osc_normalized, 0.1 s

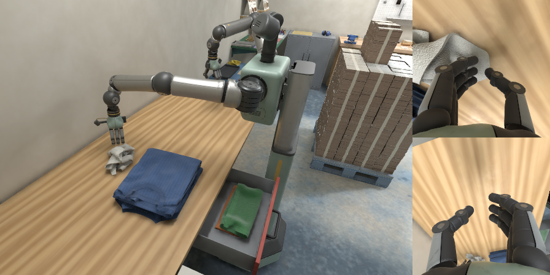R 424 -252 1080, -1 0 -100, -99 15 1, 28, tips 0 -24 144, 23 22 146, 0 22 147, -23 22 147. L 698 363 913, -1 7 -100, 70 -71 -6, 12, tips 0 16 145, 23 -14 146, 0 -14 146, -23 -14 147. Base. Camera -118 1136 1635, 31 -77 -55, -92 -40 3

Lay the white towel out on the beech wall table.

[0.000, 0.000, 0.000, 0.000, 0.000, 0.000, 0.55, 0.000, 0.000, 0.000, 0.000, 0.000, 0.000, 0.000, 0.000, 0.000, 0.000, 0.000, 0.000, 0.007, -0.006, -0.006, -0.001, 0.001, 0.056, 0.69, 0.000, 0.016, 0.001, 0.000, -0.016, 0.000, 0.000, -0.023, 0.000, 0.000, -0.022, 0.000, 0.000, 0.000, 0.000]
